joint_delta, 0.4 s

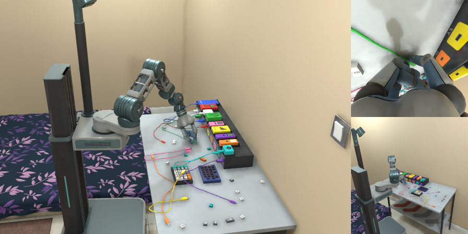R joints 38 -94 51 102 36 27 81, 545 96 23, 39 -36 -85, 63 -57 53, 0, tips 0 21 128, 13 0 160, 0 -19 95, -14 0 161. Torso joints 580. Base. Camera 322 -1707 1115, 6 89 -46, 100 -6 2

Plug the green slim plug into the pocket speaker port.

R500492468514506516490500t500506494i483500491m500495503r516500492 B500500500
